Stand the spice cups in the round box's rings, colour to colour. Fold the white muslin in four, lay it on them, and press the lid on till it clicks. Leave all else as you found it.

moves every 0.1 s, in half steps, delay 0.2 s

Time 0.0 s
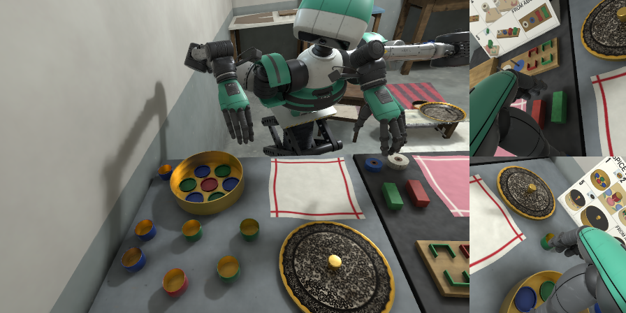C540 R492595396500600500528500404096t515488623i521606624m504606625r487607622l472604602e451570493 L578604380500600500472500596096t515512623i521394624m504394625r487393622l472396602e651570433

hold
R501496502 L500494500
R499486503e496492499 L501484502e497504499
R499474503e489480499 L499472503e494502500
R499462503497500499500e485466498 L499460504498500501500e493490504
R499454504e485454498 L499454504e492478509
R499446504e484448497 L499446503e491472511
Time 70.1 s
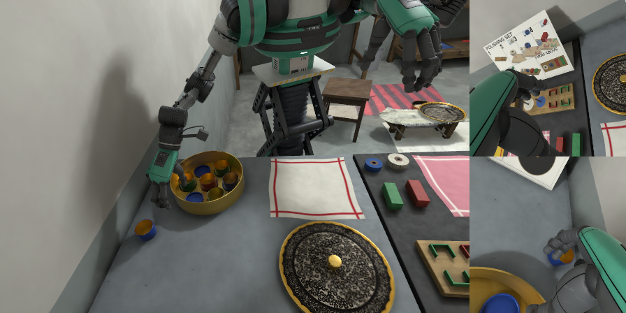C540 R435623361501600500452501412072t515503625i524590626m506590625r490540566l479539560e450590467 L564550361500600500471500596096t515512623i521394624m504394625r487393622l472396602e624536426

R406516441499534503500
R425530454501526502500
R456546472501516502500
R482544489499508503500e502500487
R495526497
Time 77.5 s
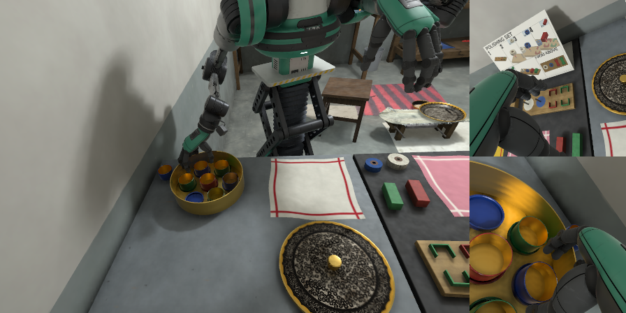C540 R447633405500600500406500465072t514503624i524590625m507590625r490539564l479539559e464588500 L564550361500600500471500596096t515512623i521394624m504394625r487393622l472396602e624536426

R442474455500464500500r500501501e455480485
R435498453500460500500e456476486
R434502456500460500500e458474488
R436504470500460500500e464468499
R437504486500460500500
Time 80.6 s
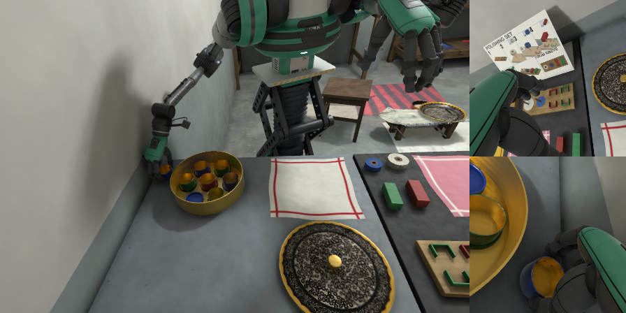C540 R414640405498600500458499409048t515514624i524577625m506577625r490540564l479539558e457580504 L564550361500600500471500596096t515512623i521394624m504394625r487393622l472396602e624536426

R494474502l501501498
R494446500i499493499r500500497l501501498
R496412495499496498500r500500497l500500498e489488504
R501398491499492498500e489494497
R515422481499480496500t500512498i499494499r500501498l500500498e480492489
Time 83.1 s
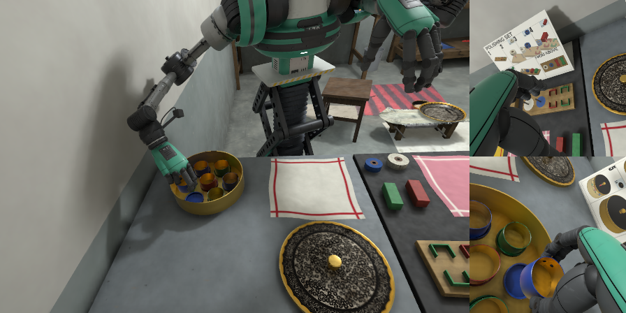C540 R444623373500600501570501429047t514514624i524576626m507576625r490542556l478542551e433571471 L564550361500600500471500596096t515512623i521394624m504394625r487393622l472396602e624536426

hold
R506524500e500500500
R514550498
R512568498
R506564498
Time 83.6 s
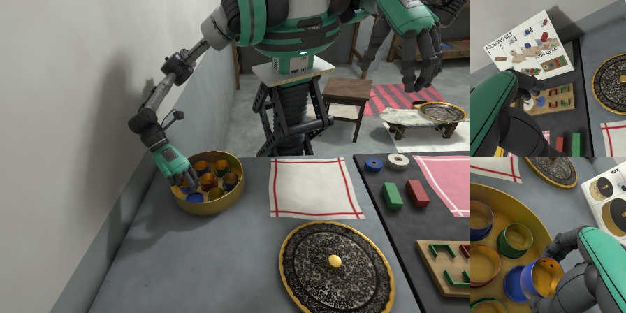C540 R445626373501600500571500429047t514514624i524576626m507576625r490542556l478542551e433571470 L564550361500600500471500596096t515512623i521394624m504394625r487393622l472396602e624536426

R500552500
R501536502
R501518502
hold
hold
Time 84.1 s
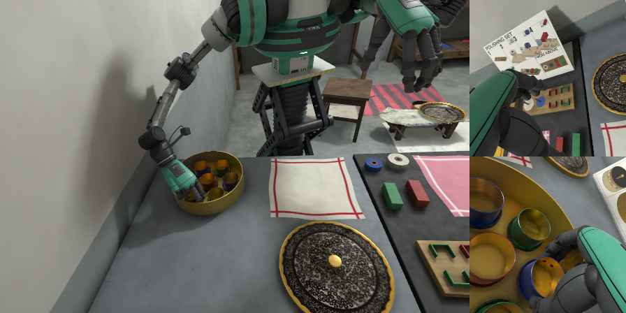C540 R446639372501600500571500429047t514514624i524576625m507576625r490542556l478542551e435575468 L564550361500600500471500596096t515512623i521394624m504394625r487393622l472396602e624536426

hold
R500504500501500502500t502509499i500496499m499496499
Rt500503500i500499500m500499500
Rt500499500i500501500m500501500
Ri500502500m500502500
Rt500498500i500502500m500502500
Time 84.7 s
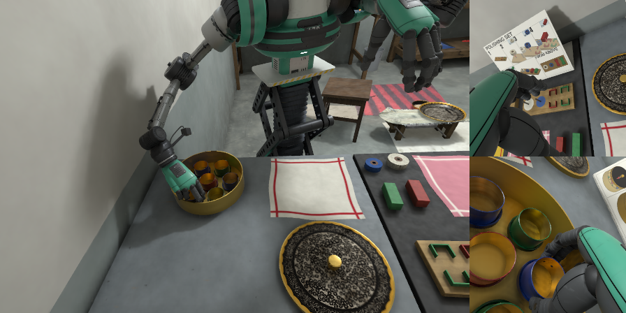C540 R446639372500600500571500429048t514513624i524576625m506576625r490542556l478542551e436575468 L564550362500600500471500596096t515512623i521394624m504394625r487393622l472396602e624536426

Rt500498500i500502500m500503500
Rt500495500i500507500m500506500r500499501l500499501
Ri500508500m500507500r500497503l500500503
Rt501497500i500506500r500498506l500499504
R500500500l501498506
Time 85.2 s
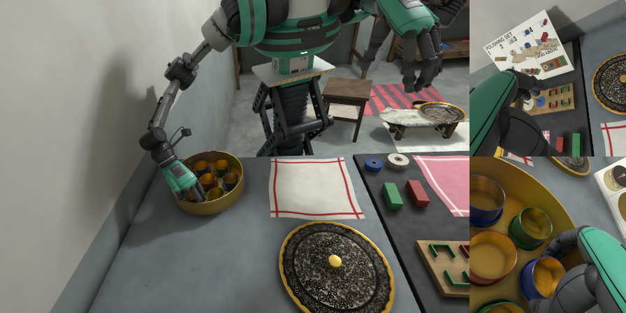C540 R446640372500600500571500429058t514509624i524582625m506582625r490542557l478542551e436575468 L564550361500600500471500596096t515512623i521394624m504394625r487393622l472396602e624536426

R500496500t501500500m500502500r500500503
R500482500m500502500r500500503l500499502
R499462498r500500503l500500502
R499440498r500500504
R500430500m500500501
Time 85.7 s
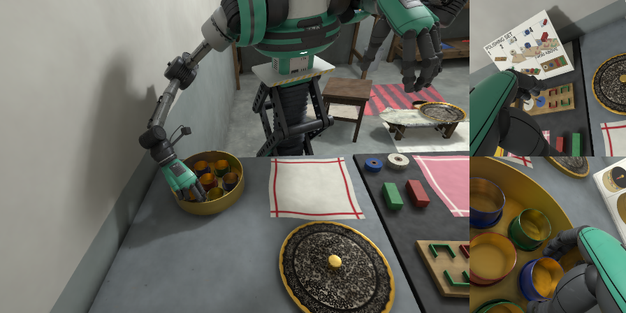C540 R446638372500600500571500429064t515507624i524586625m506586625r490540563l478540558e435575468 L564550361500600500471500596096t515512623i521394624m504394625r487393622l472396602e624536426

R498436501l501499501
R500452500m500499500
R500474500
hold
hold
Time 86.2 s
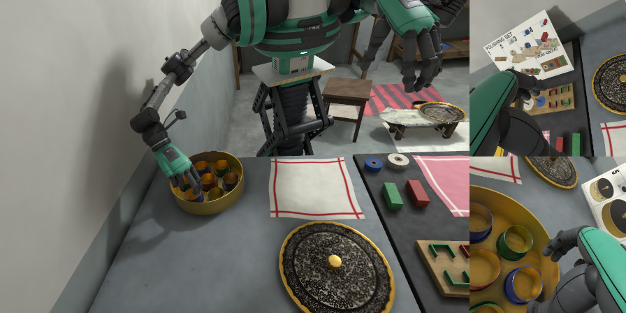C540 R446623372500600500571500429064t515507624i524586625m507586625r490540566l479539560e433571470 L564550361500600500471500596096t515512623i521394624m504394625r487393622l472396602e624536426

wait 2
Li501500500r500508501l500502501
Li502500500m501500500r500538496l502520507
Li502500500m502500500r502563471l505551498
Lr502554450l507562471
Lr502527451l505542452
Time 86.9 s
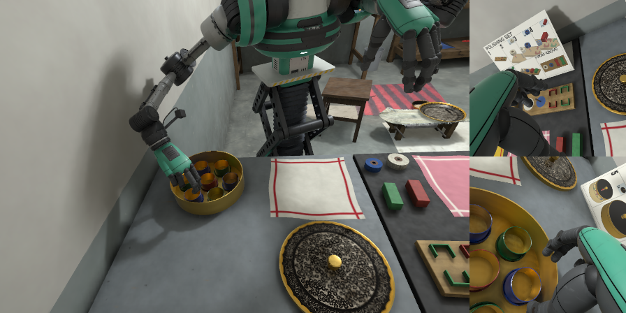C540 R446623372500600500571500429063t515507624i524586625m506586625r490540566l479539560e433571470 L564550361500600500471500596096t515512623i522395624m505394625r487419621l473408607e624536426

Lr501505473l502515463
hold
Lr500499497l501500497
R513498502500504500500t500506500i500495500m500495500 L501514504500504500500t500495501i501509501m500506500l501499496e509502503
R537498505500512500500e502500518 L501540510500510500500t500489501i501514501m500511500e524516509
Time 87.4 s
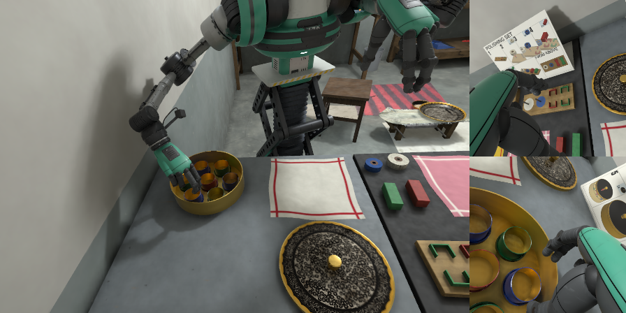C540 R446623372500600500571500429063t515507624i524586625m506586625r490540566l479539560e433571470 L564550361500600500471500596096t515512623i523394624m506394625r490460568l478462563e624536426

R566498511500520500500t500506500i500495500m500495500e505502528 L503572516500518500500t500489501i500514500m500512500l500499498e534536516
R590498514500528500500t500502500i500499500m500499500 L505596522500522500500t500488500i500511500m500512500e543552524
R603496514498532501500t500506500i500497500m500497500r500501498l500500499 L505606524501526502500t500488500i500512500m500512500
R607498513498532501500t499500500i500499500m500499500r500501500l500501500 L505610524501528502500t500487500i500507500m500512500
R607498515499532498500t500504500i500497500m500497500r500500499l500500499 L505610524501528502500t500489500i500505500m500511500
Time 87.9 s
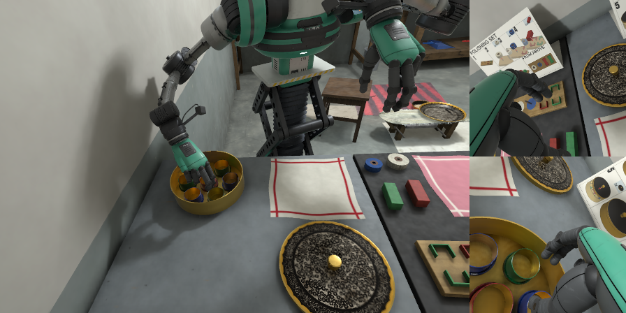C540 R460623374500600501559501419052t515514624i524580625m506580625r490540566l479539560e434572474 L564566365501600500484500599072t515498624i524412625m506409625r490459566l479461560e630542429

R607498515499532498500t500499500i500499500m500499500r500500501l500500501 L503612524500526500500t500496500i500504500m500505500
R607498515500534500500 L503612524500526500500t500497500m500503500
R607498513498534501500 L503610524500526500500t500496500i500503500m500502500l500500499e529542539
R607496513498534501500 L503610524501528502500t501483498i499508499m500509498r500500498l500500498e529538539
R607496513498532501500 L505610524499528503500t500497500i500502500m500502500r501500500l501500500e525536538
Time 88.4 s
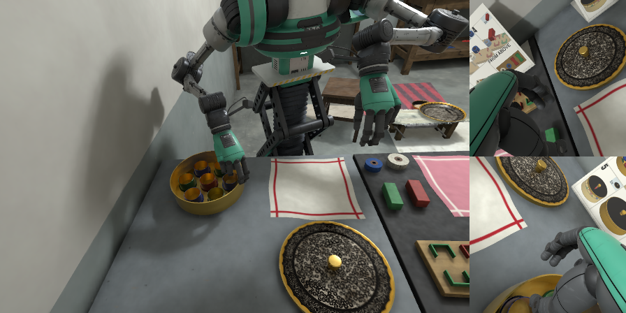C540 R487623378500600500534501406048t515516624i524578625m506578625r490540566l479539560e439578477 L565594370500600500508500600050t515486624i524421625m506421625r490459566l479461560e639557438

R603504514500532500500 L505612522498524501500t500503500i500498500m500498500r500500501e517538534
R598516511500530500500 L503606518498520501500
R576530510500522500500 L500596515500514500500
R542542506498512501500 L500578508501508502500
R514540504 L501550504
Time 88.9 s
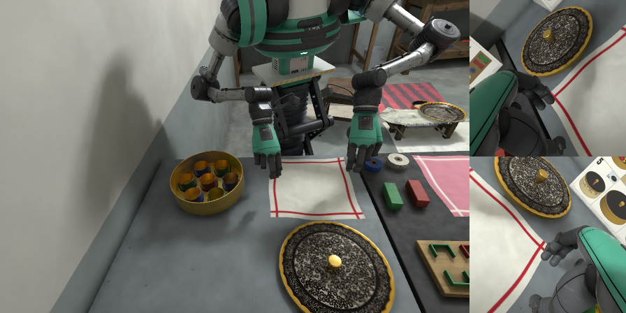C540 R512625382500600500507500400048t515515624i524578625m506578625r490540566l479539560e455594471 L566621375500600499528501596046t515483624i524422625m506422625r490459566l479461560e644566447

R503524501 L501524502
hold
hold
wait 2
R499520503 L495520497
R497540505 L492542496500502500500
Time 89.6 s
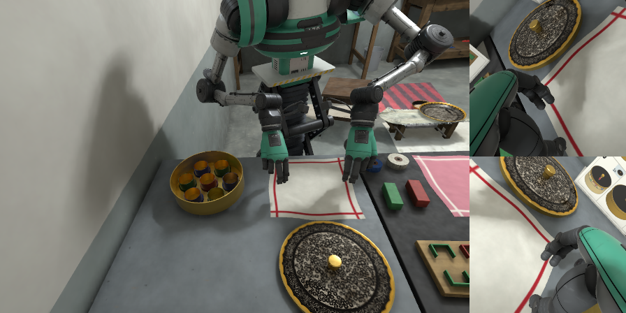C540 R515631382500600499504499400048t515515624i524578625m506578625r490540566l479539560e460597471 L566630376499600500530501595047t515484624i524422625m506421625r490459566l479461560e643571449

R497552505 L491554499
R501546502 L495548497e485512500
R501538502 L498540501
R501526502 L499526498
R501514502 L498516501
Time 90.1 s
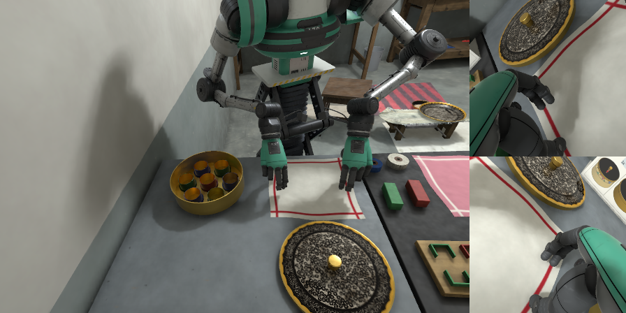C540 R515640383500600500504500400048t515515624i524578625m506578625r490540566l479539560e460596474 L565640376499600500531500595047t515484624i524422625m506421625r490459566l479461560e640574450

R500504500
L501502502t500501500
Rm500501500
hold
Rt500505500i500495500m500495500 Lt500495500i500505500m501504500
R500504500m500495500 L501504502
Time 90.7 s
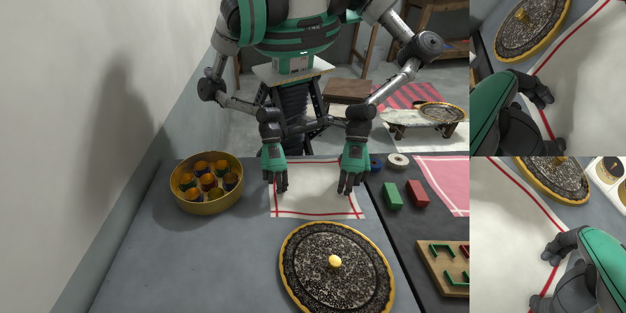C540 R515643383500600499504499400048t515515624i524578625m506578625r490540566l479539560e461596474 L565643375499600499531501595047t515484624i524422625m506421625r490459566l479461560e639575450

Ri500495500 Lm500504500
Rt500504500i500495500m500495500 L502504499t500496500i500504500m500504500
Rt501504500i500495500m500495500 Li500504500m500504500
Rt501504500i500495500m500495500 Lt500496500i500504500m500504500
Rt501504500i500495500m500495500 Lt500496500i500504500m500504500
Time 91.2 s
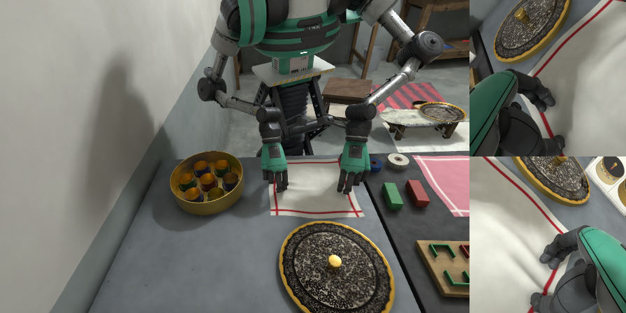C540 R515643383500600499504499400038t514518624i524572625m506571625r490540566l479539560e461596474 L565643376499600500531501595038t515480624i524427625m506427625r490459566l479461560e639575450

Rt500505500i500495500m500495500 Lt500496500i500504500m500504500
Ri500494500m500495500 Lt500496500i500505500m500504500
Rt500505500i500494500m500495500 Lt500495500i500505500m500504500
Rt500505500i500494500m500495500 Li500505500m500504500
Rt501505500i500494500m500495500 Lt500495500i500505500m500504500
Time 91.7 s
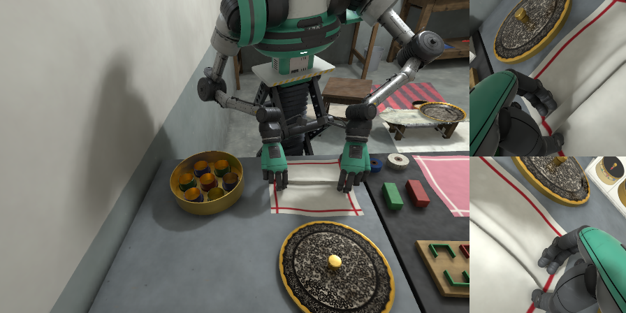C540 R515643383500600499504499400027t515523624i524565626m506564625r490540566l479539560e461596474 L565643376499600500531501595029t515477624i524433625m506433625r490459566l479461560e639575450

Rt500505500i499493500m500495500 Lt500495500i500505500m500504501
Rt500505500i499493499m500495500 Lt500495500i500506500m500504501
Rt500505500i499493499m500495500 Lt501494500i499506500m500505500
Rt500505500i500493499m500495500 Lt501494500i499506500m500506500
Rt500506500i500495500m500495500 L503504501t500494500i499506500m500506500
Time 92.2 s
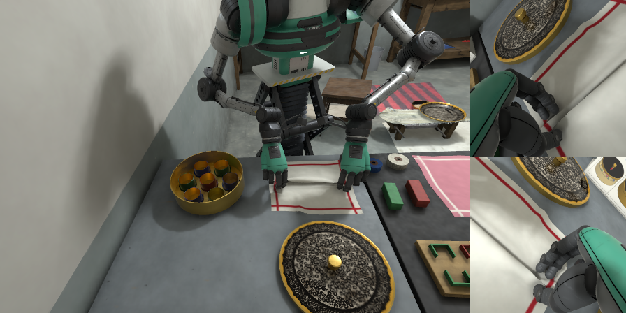C540 R515643383500600499504499400012t515529625i524557626m506556625r490540566l479539560e461596474 L564643375499600499531501595017t515472625i524440626m506440626r490459566l479461560e639575450

Rt500506500i500495500m500495500 Lt500494500i500506500m500505500
Rt500507500i500495500m500495500 Lt500494500i500507500m500506500
R497504499500502500500t500508500m500496500 Lt500494500i500507499m500506500
Rt500509499 Lt500493499i500506498m500506499
R497506499 Lt500492499
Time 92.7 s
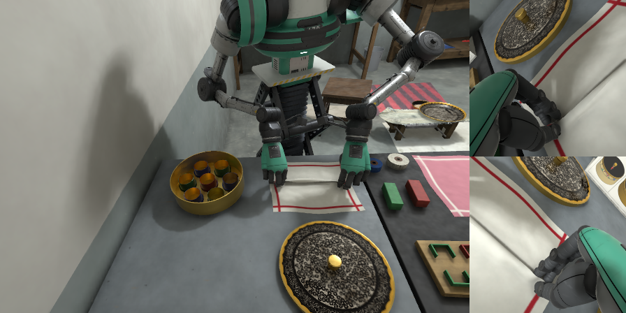C540 R515643383500600500504500400000t515534625i524548625m507549626r490540566l479539560e461596474 L565643376499600499531501595001t515465625i524448626m507448626r490459566l479461560e639575450

Rt501511497i499497499m499496498r500500499l500500499 Li500501500m500502499
Rt501515495i498495498m499494497r500500497l500500497 Lt501490497i498503499m499504498r500500499l500500499
Rt502518494i498494498m499492496l501500497 Lt501486495i498505498m499506497r500500497l500500498
Rr500500497 Lt501484494i497507497m499508496l501500497
Rr500500497l501501497 Lr500500497
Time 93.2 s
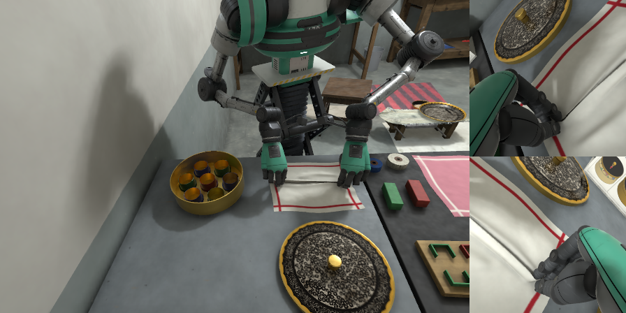C540 R515643383500600499503499400000t515536626i524547625m506548626r490540564l479539558e461596474 L565643376499600500531501595000t515463625i524451625m507450626r490459566l479461559e639575450

L502504499r500500497l501499497
R497502499r500500497 L502502499
R497498499r500500497l500500498 L502496499r500500497l500500498
R497484499l500500498 L502482499r500500497l500500498
R499468498r500501497l500500498 L502468499l500500498
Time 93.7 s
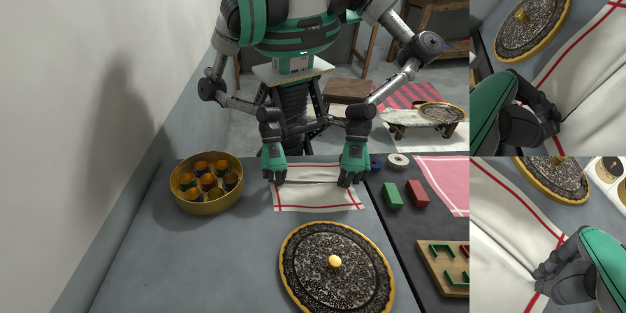C540 R515643383500600500503500400000t515535626i524546624m507548626r490540560l479540555e461596474 L564643376499600500531501595000t515462625i523451625m507451626r490460561l479460555e639575450

R500458500l500501498 L500458500r500499497l500499498
R500458500 L498458501l500499498
R500472500r499501499 L500472500r500499498
R500488500l500501499 Lr500499499l500499499
Rr499501499 Lt500491497i499503498m499501498r500499499
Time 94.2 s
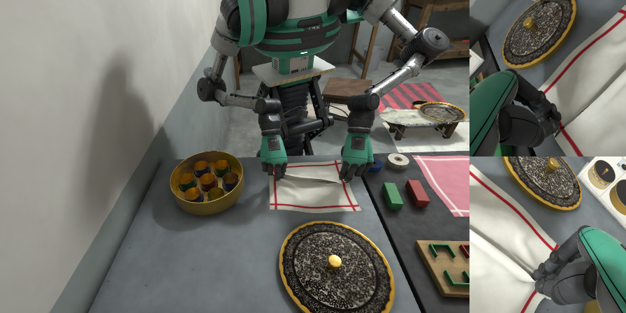C540 R515635383500600499503499400000t515536626i524546624m507548626r491541557l479541552e461596474 L565634376499600499531501595000t516458624i523451625m507453625r490459557l478459552e641573449

Rr500501499
Rr500502499 Lt501490497m499502498
Lt500494498i499503499m500502499r499499499l500499499
Lt500497499i499501500m500499500r500499500l500499500
L498500501500502500500t500509500i501490501m500488501r500500503l500500502
Lt500522501i501480501m500481501r500502508l500501505
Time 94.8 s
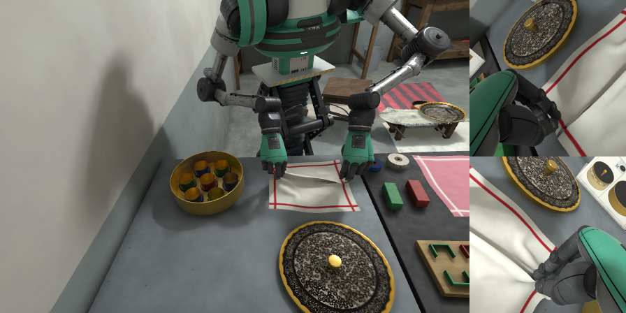C540 R515634383500600499503499400000t515536626i524546624m507548626r490543556l478542551e461596473 L565634376499600500531501595000t516457624i524449625m506451625r490458556l478458551e641572449

L497502503500502500500t500525501i502477500m500478501r500502506l501503507
L497502503500504500500i499483499m500483500r500501503l501502506
L497502505r500500502
L499502503r500500502
L499502503500502500500i500499500r500500502
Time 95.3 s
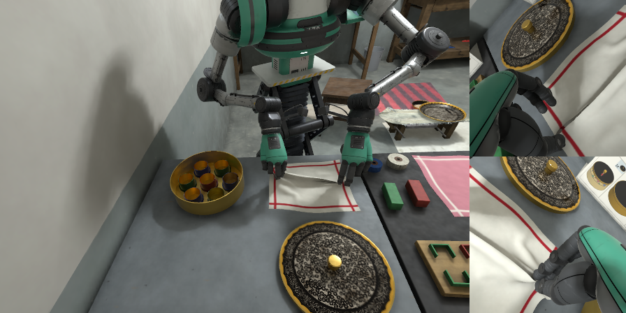C540 R515634383500600499503499400000t515536626i524546624m507548626r490543556l478542551e461596473 L564634376499600500534501594040t515481625i524425625m506426626r490459563l479461558e641572449

L499502503500504500500r500500502
L499502503
L497502503500504500500
L497502503
L497500503500502500500
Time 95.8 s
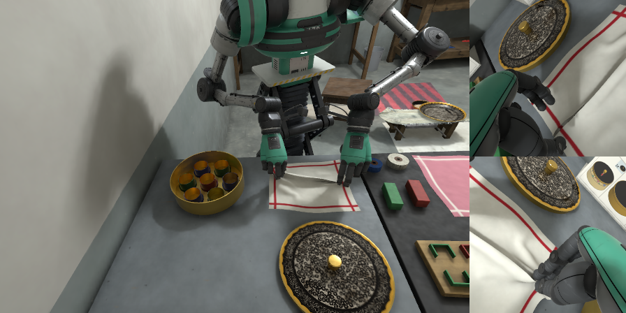C540 R515634383500600499503499400000t515536626i524546624m507548626r490543556l478542551e461596473 L564635377499600500535501593044t515483625i524424625m506424625r490459566l479460559e641572449

L499500503500502500500
L499502503500504500500
L499502503
L499502503500502500500
L499500503
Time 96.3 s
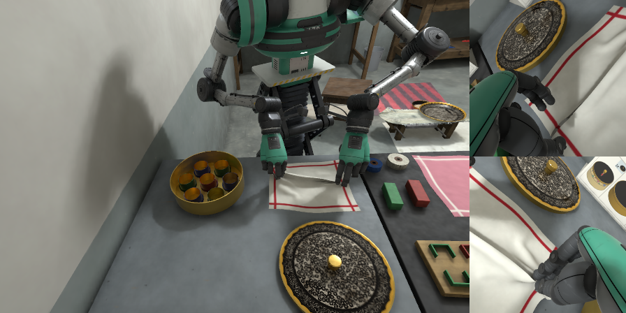C540 R515634383500600499503499400000t515536626i524546624m507548626r490543556l478542551e461596473 L563636377499600500538501592044t515483625i524424625m506424625r490459566l479460559e641572449

hold
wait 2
L500520500
L500538500e492508500
L501542502
L500528500
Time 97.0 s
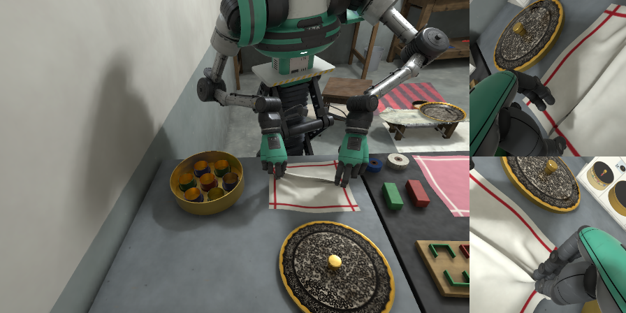C540 R515634383500600499503499400000t515536626i524546624m507548626r490543556l478542551e461596473 L563638378499600500539500592044t515483625i524424625m506424625r490459566l479460559e641573449

L498516501
hold
Lt500499500
Lm500499500
hold
Lt500494500i500505500m500505500
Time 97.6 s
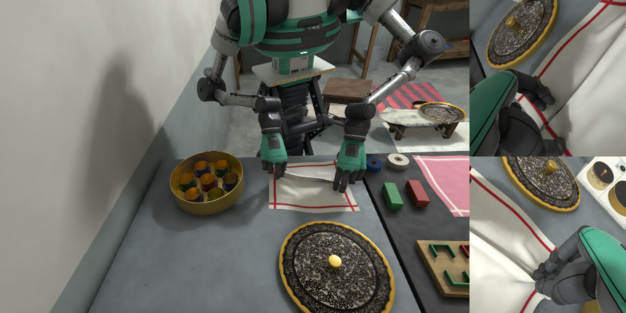C540 R515634383500600499503499400000t515536626i524546624m507548626r490543556l478542551e461596473 L563643378499600500539501592044t515483625i524424625m506424625r490459566l479460559e640574450

Lm500505500
hold
L502506499t501494500i500504500m500505500
Li500504500
Lt501494500i500504500m500505500
Lt500493499i500504500m500505500
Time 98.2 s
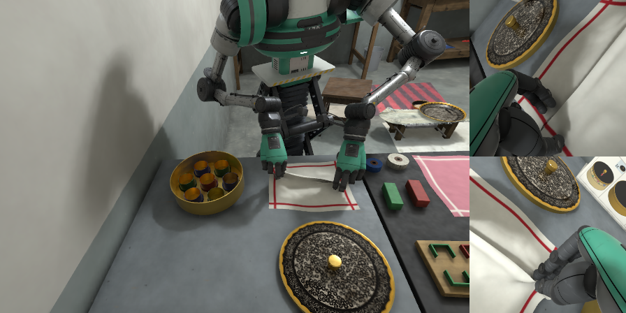C540 R515634383500600499503499400000t515536626i524546624m507548626r490543556l478542551e461596473 L563643378499600500539500592035t514480625i524429625m506429625r490459566l479460559e640574450

Lt500493499i500504500m500505500
Lt500493499i500504500m500505500
Li500505500m500505500
Lt501496500m500505500
Lt500497500i500504500m500505500
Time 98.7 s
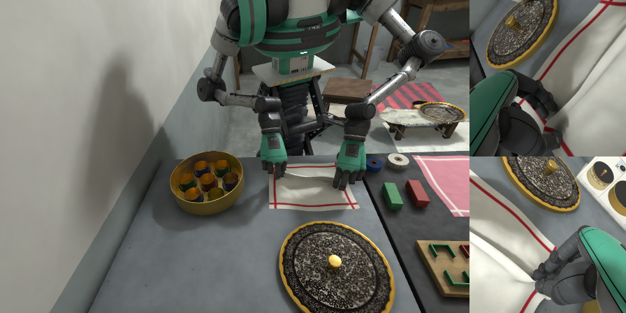C540 R515634383500600499503499400000t515536626i524546624m507548626r490543556l478542551e461596473 L563643378499600500539501592022t514473624i524435625m506437625r490459566l479460559e640574450

Lt500496500i500504500m500505500
Lt500496500i500504500m500505500
Lt500495500i500504500m500505500
Lt501495500i500505500m500505500
Lt501494500i500505500m500505500
